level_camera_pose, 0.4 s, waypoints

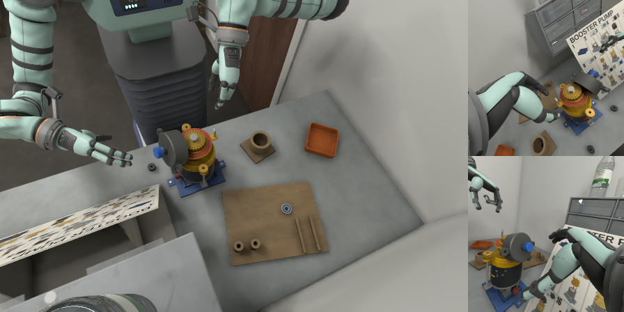R -213 537 281, 71 67 22, 61 -43 -67, 81, tips 13 -21 97, 18 98 99, 4 99 100. L -5 467 383, -31 95 -10, -31 0 95, 23, tips 12 -15 105, 13 -64 106, 5 -37 62. Base. Camera 760, 7 89 45, 100 -8 0
R447634320571567522561457433081t500500500i500500500m500500500 L499617346469595490469500595023t500500500i500500500m500500500 B500500500

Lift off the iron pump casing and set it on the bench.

R452634319577558528561449439081t500512505i500492503m500495501
